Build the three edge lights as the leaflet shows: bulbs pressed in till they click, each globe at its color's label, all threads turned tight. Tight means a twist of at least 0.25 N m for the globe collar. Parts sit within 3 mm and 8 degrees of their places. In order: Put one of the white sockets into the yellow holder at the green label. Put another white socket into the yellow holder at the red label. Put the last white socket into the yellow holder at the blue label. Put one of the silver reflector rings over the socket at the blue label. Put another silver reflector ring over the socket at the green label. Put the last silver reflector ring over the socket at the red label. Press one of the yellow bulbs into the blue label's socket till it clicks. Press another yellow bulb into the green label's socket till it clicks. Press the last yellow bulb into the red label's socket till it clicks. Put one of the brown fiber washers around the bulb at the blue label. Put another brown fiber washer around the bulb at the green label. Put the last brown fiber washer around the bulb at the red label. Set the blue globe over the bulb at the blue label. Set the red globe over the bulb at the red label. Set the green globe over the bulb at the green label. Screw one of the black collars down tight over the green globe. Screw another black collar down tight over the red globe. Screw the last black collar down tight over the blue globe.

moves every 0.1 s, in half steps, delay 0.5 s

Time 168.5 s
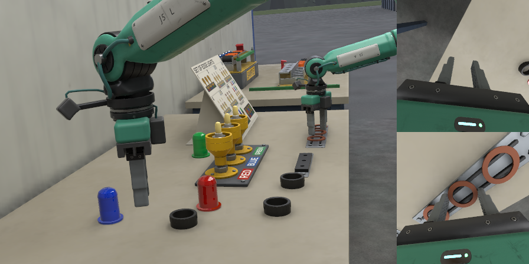C513 R592601665500600500574500567057e680524645 L471563432500600500492500600034e540474378

R453428459
R438432449
R430438443
R424446437e427490519
R421450437e420486517
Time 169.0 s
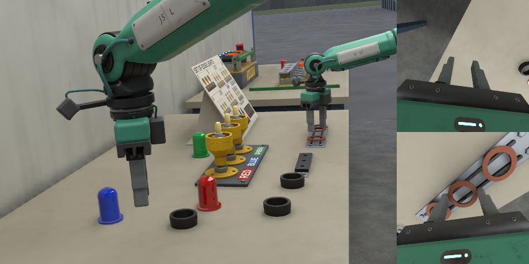C513 R590595664500600500574500567057e679523645 L471563432500600500492500600034e540474378

R421454437e415482514 Le496496504
R423456435e415480509
R421456434e411482507
R420460435e409482503
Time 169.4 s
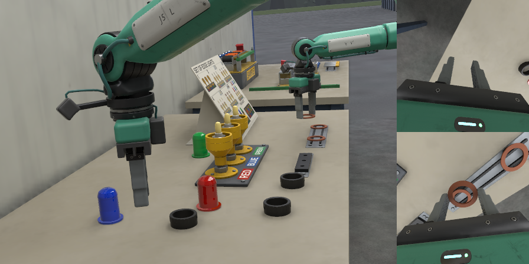C513 R579583655500600500574500567057e671523647 L471563432500600500492500600034e540474378

R419464434499500501500
R419464434
R420466432
R420468432
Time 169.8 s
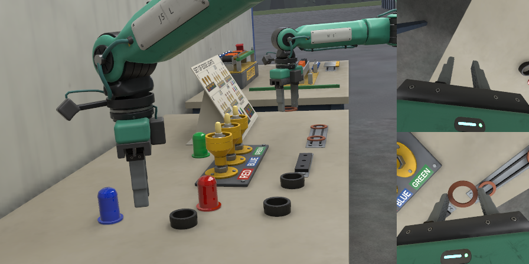C513 R562574642500600500574500567057e655520650 L471564432500600500492500600034e540473378

R420472432
R417478432e400480470
R420488435e405482466
R427498440e411488463
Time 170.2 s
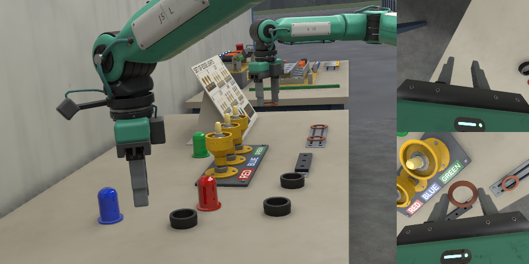C513 R543565627500600500574500567057e630515650 L471563432500600500492500600034e540473378

R445518453
R466534469
R485544487
R497544497
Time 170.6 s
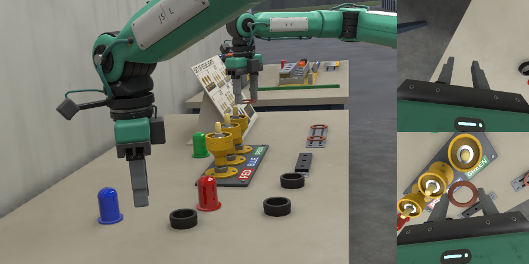C513 R525560613500600500574500567057e610511644 L471563432500600500492500600034e540473378

R503528500
R503510500
hold
hold
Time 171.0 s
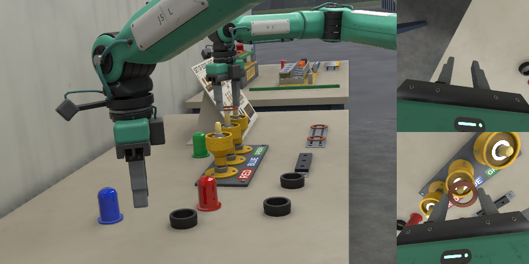C513 R515563605500600500574500567057e601511640 L471564432500600500492500600034e540473378

hold
hold
R504498502
hold
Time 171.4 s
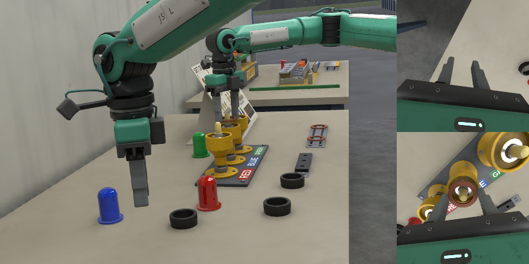C513 R514570605500600500574500567057e600514640 L471563432500600500492500600034e540473378

hold
R501498501
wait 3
R501502499
R501504499
R501506501
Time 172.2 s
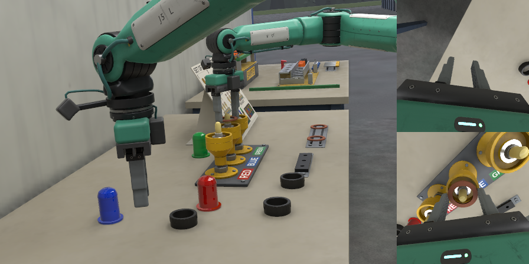C513 R514570605500600500574500567057e600514640 L471563432500600500492500600034e540473378

R501506501
R503508500
R501508499
R503508500
R503508500
